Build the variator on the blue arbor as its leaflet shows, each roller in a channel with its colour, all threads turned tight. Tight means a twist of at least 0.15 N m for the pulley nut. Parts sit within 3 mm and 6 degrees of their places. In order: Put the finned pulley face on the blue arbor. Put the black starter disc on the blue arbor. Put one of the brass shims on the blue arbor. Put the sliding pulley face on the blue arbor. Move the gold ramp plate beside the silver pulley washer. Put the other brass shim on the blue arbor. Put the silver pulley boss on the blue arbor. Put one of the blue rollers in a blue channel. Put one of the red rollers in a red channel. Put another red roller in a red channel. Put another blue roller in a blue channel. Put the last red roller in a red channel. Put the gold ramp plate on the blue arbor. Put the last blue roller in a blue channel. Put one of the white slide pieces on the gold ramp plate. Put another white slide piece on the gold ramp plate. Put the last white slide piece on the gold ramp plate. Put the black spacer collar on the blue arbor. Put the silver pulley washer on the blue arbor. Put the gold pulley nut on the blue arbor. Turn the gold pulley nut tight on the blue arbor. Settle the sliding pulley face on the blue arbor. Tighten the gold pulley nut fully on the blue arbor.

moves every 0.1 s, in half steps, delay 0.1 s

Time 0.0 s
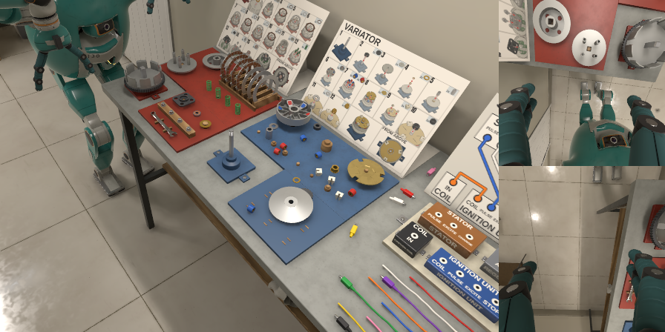C545 R370659489499600500573501569126t500425646i512574647m488574647e300615507 L431647587500600500427500431126t500575645i512426647m488426647e458608654

hold
R500492500e499506496 L500494500e507510492
R499476502e501508490 L497478501e518520479
R499460502e505502487 L499460502498500499500e521518469
R500450500498500499500e506492489 L499450502e515506469
R500448500e509486493 L500448500e509500469
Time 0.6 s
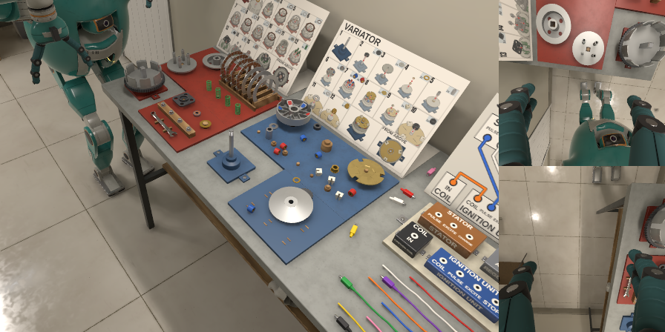C545 R370652489499600500573501569126t500425646i512574647m488574647e300615505 L430640588501600499427500431126t500575645i512426647m488426647e461611650

R500454500e510486495 L500454500e504496470
R500468500502500501500e508488494 L501466498e501486484
R501490498e506498494 L501488496502500501500e499482497
R501504498502500501500e504506495
Re503508497 L502506501
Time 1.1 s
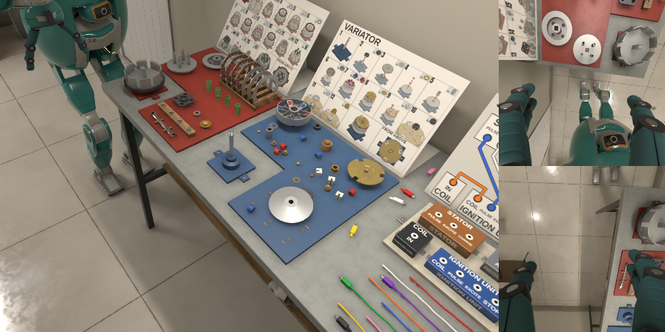C545 R370644489499600500573501569126t500425646i512574647m488574647e302612504 L431632587500600499428500431126t500575645i512426647m488426647e462608645

hold
R500496500
hold
hold
hold
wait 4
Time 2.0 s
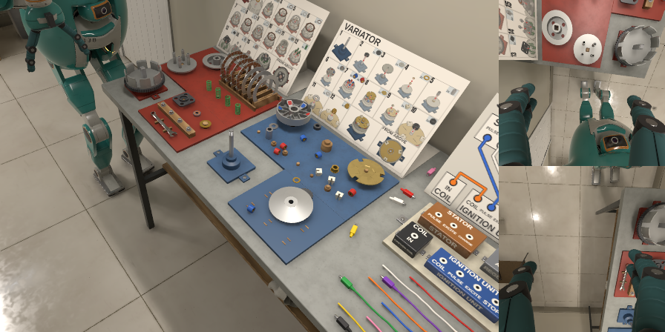C545 R370645489499600500573500569126t500425646i512574647m488574647e303613503 L431632587500600499428500431126t500575645i512426647m488426647e462608645

hold
B501498501
B502495503
B502493505
B503491506
B503489507
B504486509
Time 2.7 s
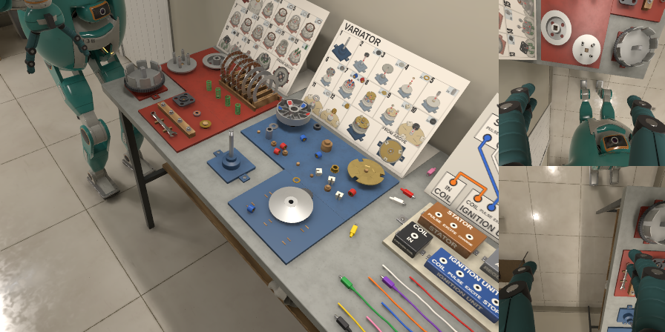C545 R371644487499600500572500570126t500425646i512574647m488574647e303613501 L430632586500600499428500430126t500575645i512426647m488426647e461608645

B505484510
B506482511
B507481513
B507479515
B508477515
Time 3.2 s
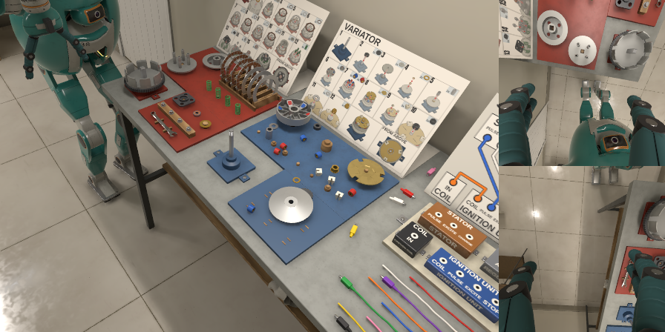C545 R372644480499600500569500573126t500425646i512574647m488574647e304613491 L428632582500600499431500427126t500575645i512426647m488426647e456608642

B508475516
B509473518
B510471519
B510470520
B510469520
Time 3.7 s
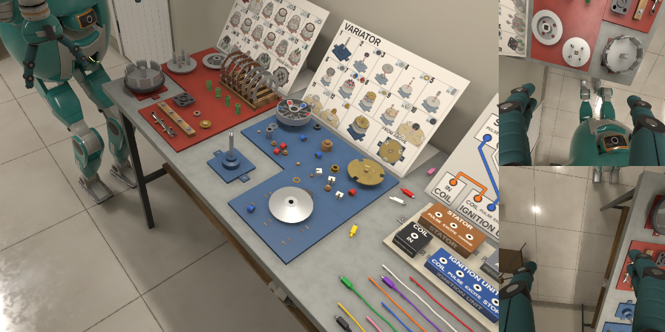C545 R375644470499600500564501577126t500425646i512574647m488574647e307613477 L424632575500600499436500423126t500575645i512426647m488426647e448608636

B511467521
B512465522
B512464524
B513464524
B513463525
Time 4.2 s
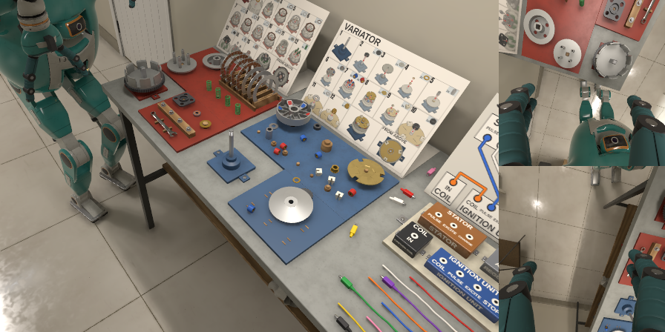C545 R380644457499600500558500582126t500425646i512574647m488574647e311613458 L420632566500600499443500418126t500575645i512426647m488426647e439608629

L500500500 B513462525
B513461526
B513461526
B514460526
B514460526
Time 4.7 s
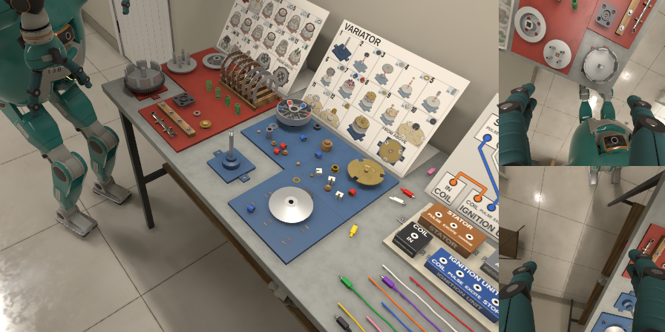C545 R387644443499600500549500587126t500425646i512574647m488574647e319613438 L416632555501600500451500413126t500575645i512426647m488426647e430608620

B514460526
B514460527
B514459527
B514459526
B514460526
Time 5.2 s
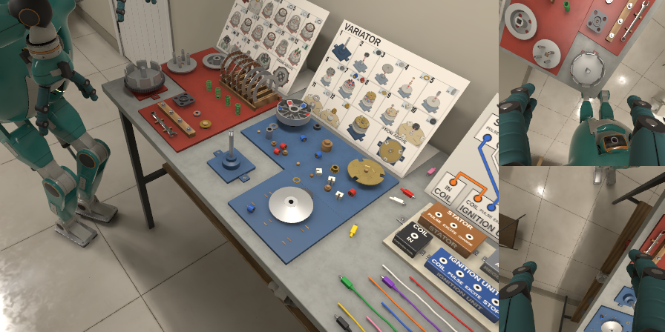C545 R396644429499600500540501591126t500425646i512574647m488574647e329613417 L414632543501600499460500408126t500575645i512426647m488426647e421608609

B513461526
B513461526
B513462525
B513463525
B513463524
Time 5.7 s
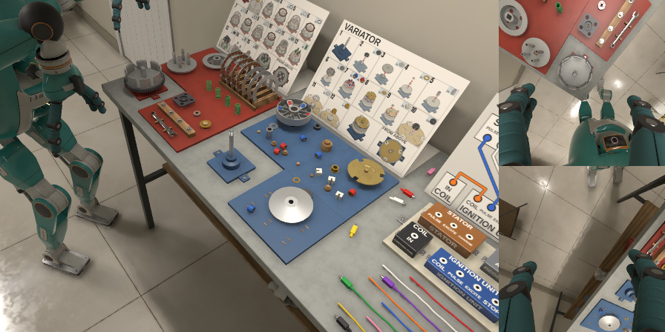C545 R406644416499600500531500595126t500425646i512574647m488574647e340613397 L413632531501600500469500405126t500575645i512426647m488426647e413608597

B512464523
B512465523
B511467522
B511468521
B510470520
